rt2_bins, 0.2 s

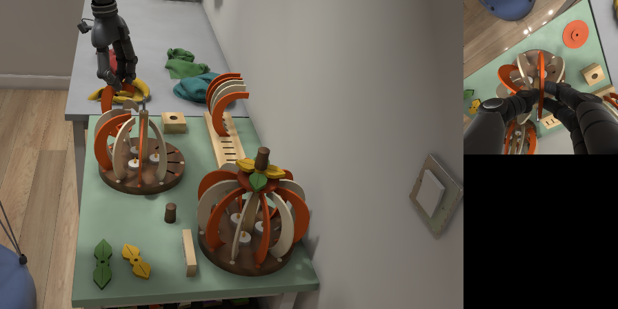R 577 -35 247, 18 -5 -98, 56 83 6, 0, tips 0 -11 176, 15 12 178, -15 11 178. Base. Camera 580 -1170 830, 23 79 -57, 97 -19 13

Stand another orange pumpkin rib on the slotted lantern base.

0 128 128 106 128 128 128 255 128 128 128 128 128 128 128 128 128 128 128 128
